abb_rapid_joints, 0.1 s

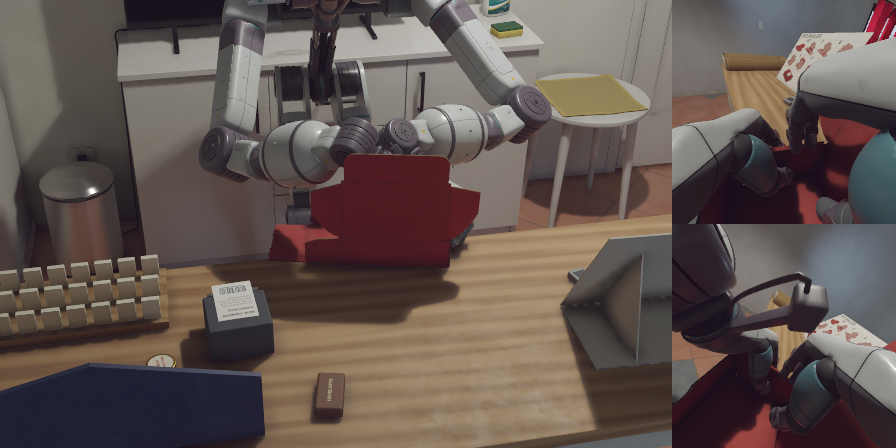R joints 76 16 -36 89 68 -75 -37, 784 76 868, 9 20 -98, 20 96 21, 52, tips 22 22 153, 30 94 155, 6 94 154. L joints 76 31 -63 109 3 -109 142, 773 123 809, 59 -13 -80, -22 -98 0, 6, tips 22 -46 152, 29 -72 154, 6 -73 153. Torso joints 391. Base. Camera 2344 -413 1902, -83 15 -54, 18 98 0
T_ROB_R: MoveAbsJ [76.0,15.7,-36.1,88.8,67.8,-75.5,-36.8], vmax, fine, tool0;
T_ROB_R: g_MoveTo 52.1;
T_ROB_R: Set_thumb [21.5,21.7,153.2];
T_ROB_R: Set_index [30.1,94.4,154.9];
T_ROB_R: Set_middle [5.9,94.2,154.5];
T_ROB_L: MoveAbsJ [76.4,30.8,-63.4,109.2,3.1,-108.8,141.6], vmax, fine, tool0;
T_ROB_L: g_MoveTo 5.5;
T_ROB_L: Set_thumb [21.9,-46.4,152.3];
T_ROB_L: Set_index [29.5,-71.9,153.6];
T_ROB_L: Set_middle [5.7,-72.6,153.4];
Set_torso [390.7];
Set_base [0.0,0.0,0.0];

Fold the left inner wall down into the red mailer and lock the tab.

T_ROB_R: MoveAbsJ [76.3,15.5,-37.7,87.7,66.1,-76.1,-36.7], vmax, fine, tool0;
T_ROB_R: g_MoveTo 51.7;
T_ROB_R: Set_thumb [21.6,21.8,153.2];
T_ROB_R: Set_index [30.9,93.0,155.9];
T_ROB_R: Set_middle [5.9,94.2,154.4];
T_ROB_L: MoveAbsJ [76.4,30.7,-63.3,109.1,3.4,-108.7,141.5], vmax, fine, tool0;
T_ROB_L: g_MoveTo 0.0;
T_ROB_L: Set_thumb [23.0,-49.3,151.4];
T_ROB_L: Set_index [29.8,-69.1,152.9];
T_ROB_L: Set_middle [5.7,-70.8,152.5];
Set_base [-0.2,0.0,0.0];
